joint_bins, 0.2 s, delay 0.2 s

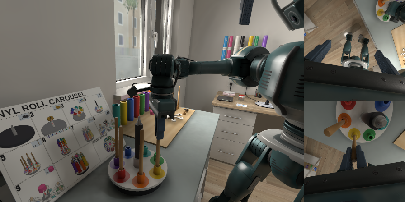R joints 86 19 -81 77 -96 96 -118, 527 -71 186, 0 0 -100, -8 -100 0, 11. L joints 153 21 -121 80 -34 100 -132, 401 114 503, 0 0 -100, 0 -100 0, 110. Torso joints 428. Base. Camera 699 343 426, -31 -91 -29, -95 32 4

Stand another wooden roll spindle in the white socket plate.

128 128 128 128 128 128 128 60 128 128 128 128 128 128 128 255 128 128 128 128
